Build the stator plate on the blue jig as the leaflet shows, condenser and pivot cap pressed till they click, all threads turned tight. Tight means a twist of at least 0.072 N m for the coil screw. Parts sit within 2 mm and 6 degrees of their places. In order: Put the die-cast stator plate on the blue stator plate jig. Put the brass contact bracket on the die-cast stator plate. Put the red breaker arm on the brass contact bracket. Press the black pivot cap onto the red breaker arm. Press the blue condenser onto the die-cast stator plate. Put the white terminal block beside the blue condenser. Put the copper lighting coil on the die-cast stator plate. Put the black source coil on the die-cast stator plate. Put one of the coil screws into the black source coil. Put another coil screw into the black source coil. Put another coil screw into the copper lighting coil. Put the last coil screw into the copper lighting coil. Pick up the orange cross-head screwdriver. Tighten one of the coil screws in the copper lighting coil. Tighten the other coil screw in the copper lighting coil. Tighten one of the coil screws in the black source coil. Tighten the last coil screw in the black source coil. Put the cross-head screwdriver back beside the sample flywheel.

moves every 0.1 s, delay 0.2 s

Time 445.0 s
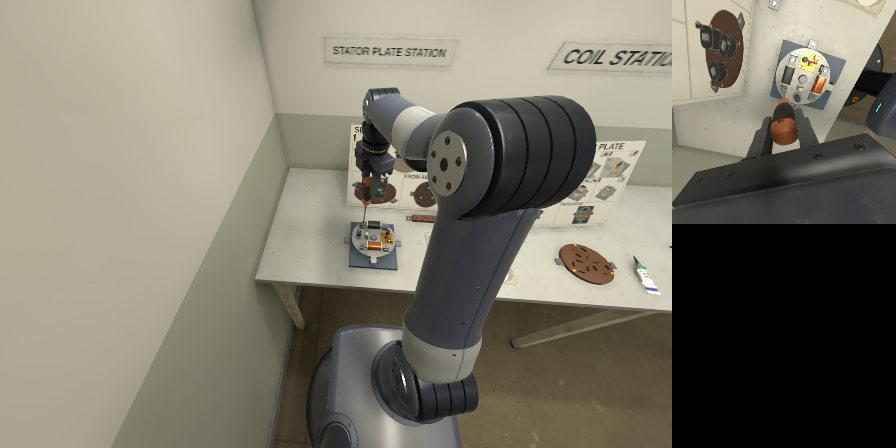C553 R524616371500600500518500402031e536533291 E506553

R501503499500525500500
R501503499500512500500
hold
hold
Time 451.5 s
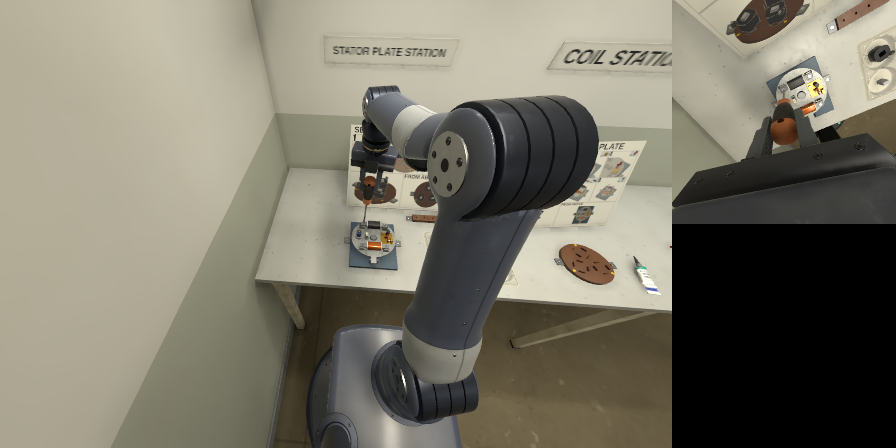C553 R525615370500600500600500496031e536533291 E506553

R501499500500442501500
R501499500500441501500
R501499499501442501500
R500499499501441500500
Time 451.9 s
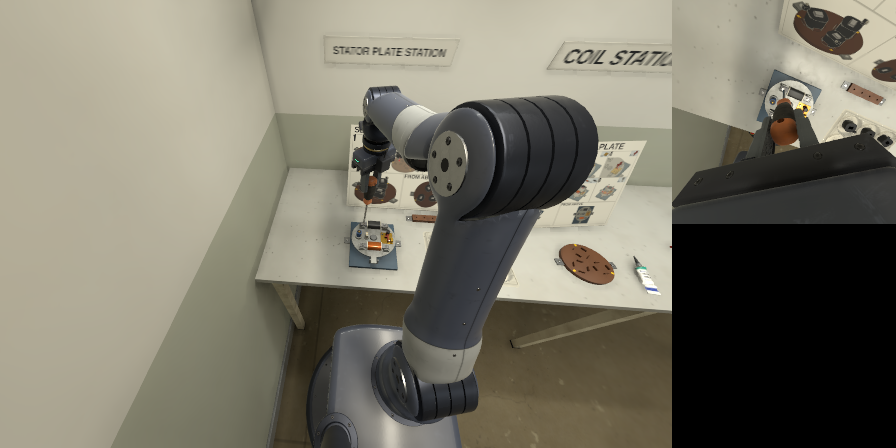C553 R525615371500600500568500573031e536533291 E506553

R500499499500441500500
R500499500500442500500
R501499500500442501500
R501499499500441501500
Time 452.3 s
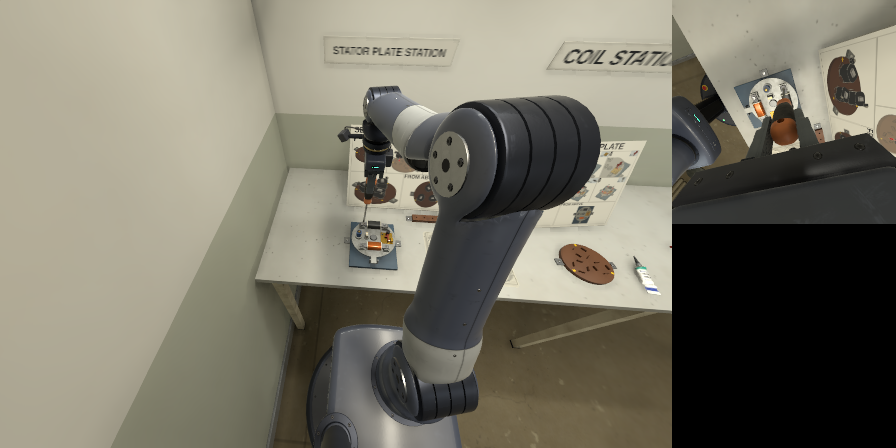C553 R525615371500600500487500599031e536533291 E506553

R501500499500440501500
R500500499501441500500
R500499499501446500500
R500499499500465500500
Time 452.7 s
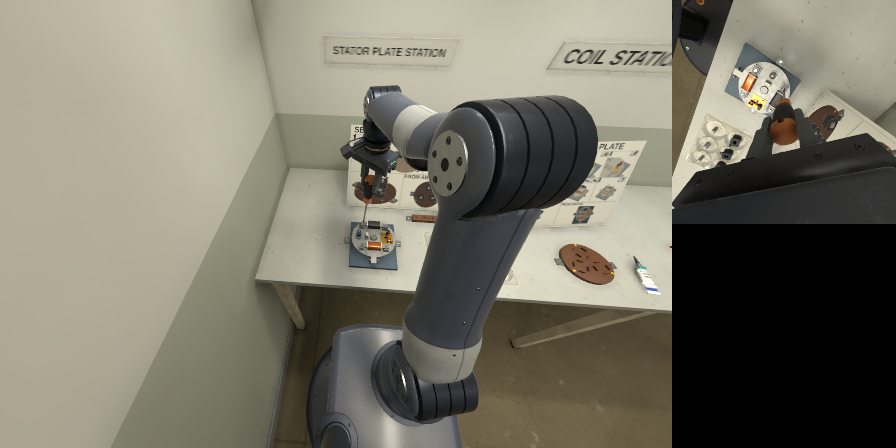C553 R525615371500600500415500553031e536533291 E506553

hold
R501499499500498501500
R501499499
hold
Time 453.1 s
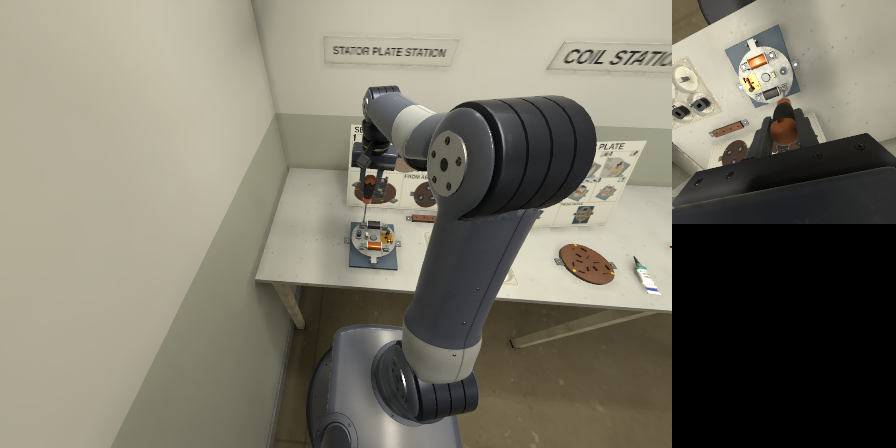C553 R524615371500600500401500515031e536533291 E506553

hold
R501502499
R501505499500504500500
R501504499500524499500
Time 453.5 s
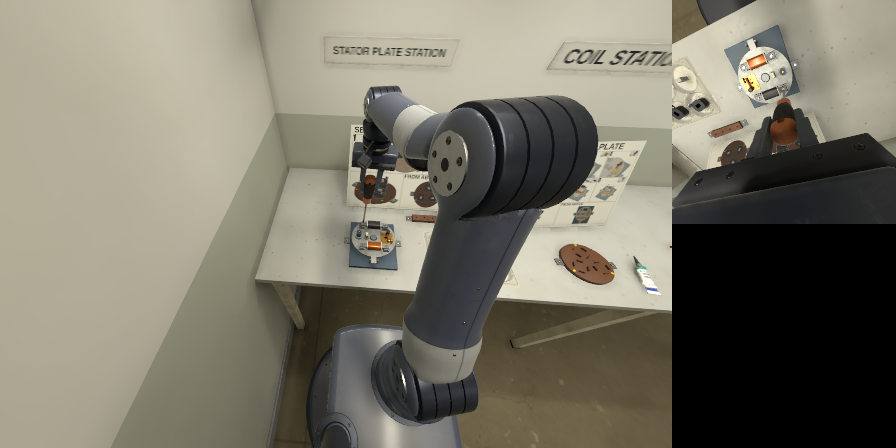C553 R525616371499600500401499515031e536533291 E506553

R500502500500546499500
R501502500500556500500
R501502500500559500500
R501502499500559500500
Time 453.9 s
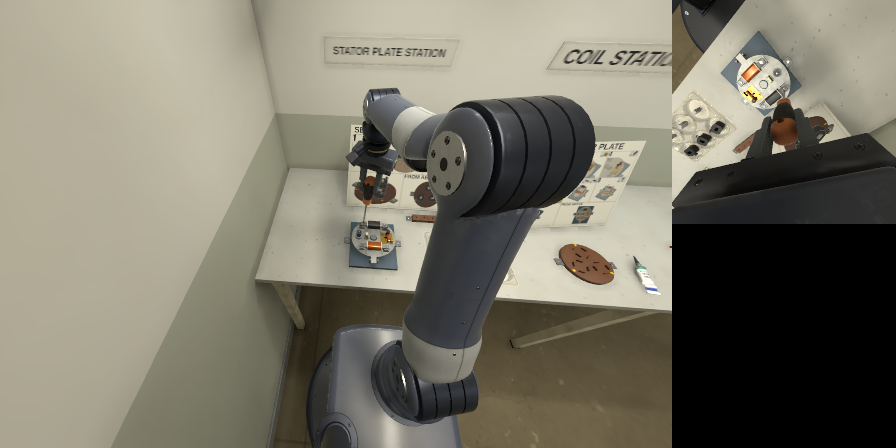C553 R525616371500600500424500565031e536533292 E506553

R500502499500559499500
R500502499500559499500
R501502499500559500500
R501502499500560500500
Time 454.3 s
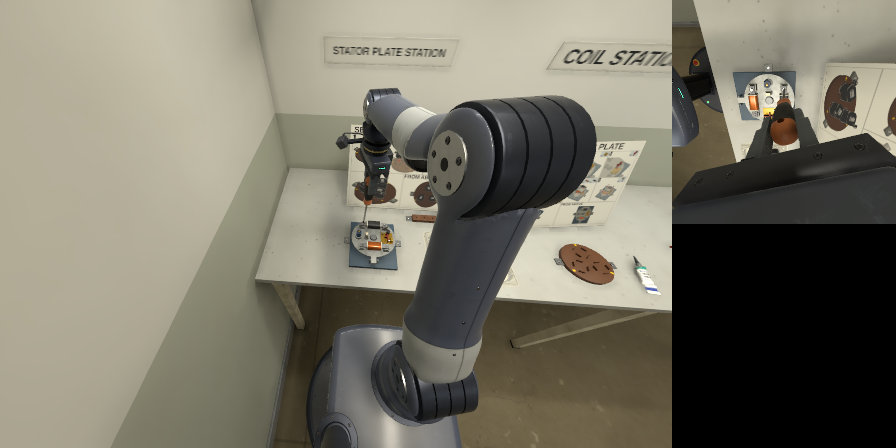C553 R525616371500600500501500600031e536533291 E506553

R501502500500559499500
R500502500500559499500
R501502499501559499500
R501502499501560499500
